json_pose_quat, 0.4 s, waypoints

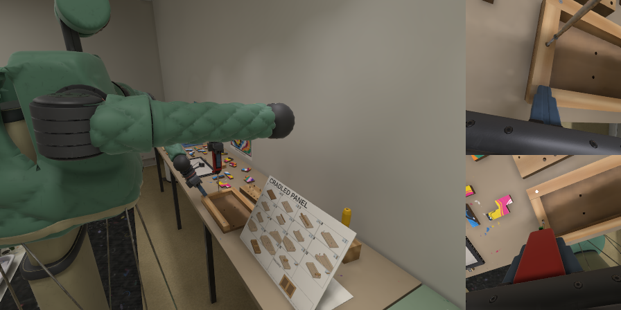R 521 344 1016, -1 0 -100, 3 -100 0, 42. L 438 331 854, 47 -18 -86, 9 -96 25, 0. Base. Camera 250 -824 1515, 27 89 -36, 95 -31 -3
{"right": {"position": [0.521, 0.344, 1.016], "rotation": [0.002, 1.000, 0.013, -0.003], "gripper": 0.042}, "left": {"position": [0.438, 0.331, 0.854], "rotation": [0.112, 0.962, 0.076, 0.236], "gripper": 0.000}, "base": [0.000, 0.000, 0.000]}

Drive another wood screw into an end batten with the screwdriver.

{"right": {"position": [0.521, 0.345, 0.991], "gripper": 0.032}, "left": {"position": [0.439, 0.331, 0.847], "rotation": [0.111, 0.963, 0.076, 0.233]}}
